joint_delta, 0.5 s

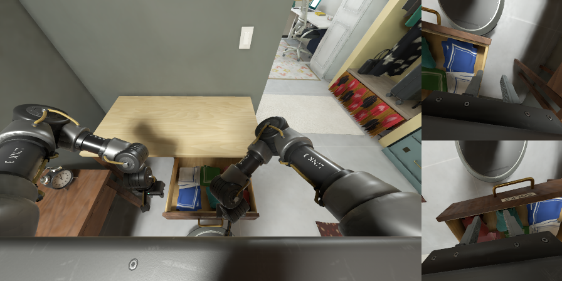R joints 70 -4 -128 122 -73 -41 39, 258 -77 798, 10 0 -99, 0 100 0, 50. L joints 80 35 -126 127 -59 -31 -4, 326 251 832, 0 0 -100, 0 100 0, 40. Torso joints 816. Base. Head 0 52. Camera 126 0 1505, 61 0 -79, 0 -100 0

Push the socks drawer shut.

R452371455416485493582490 L500500500500500500500500 B500500500
